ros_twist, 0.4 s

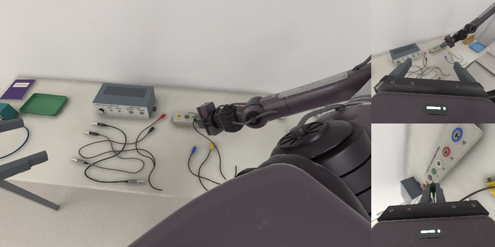R 443 -375 881, 71 -1 -71, -70 5 -71, 12. L 468 74 1145, 14 -90 -41, -99 -15 1, 110. Camera 112 -48 1463, 47 -38 -80, -63 -78 0

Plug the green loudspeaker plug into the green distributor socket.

right_twist: {linear: {x: 0.031, y: -0.019, z: 0.007}, angular: {x: 0.92, y: -0.09, z: -1.29}}
right_gripper: {position: 0.007}
left_twist: {linear: {x: 0.000, y: 0.000, z: 0.000}, angular: {x: 0.00, y: 0.00, z: 0.00}}
left_gripper: {position: 0.110}
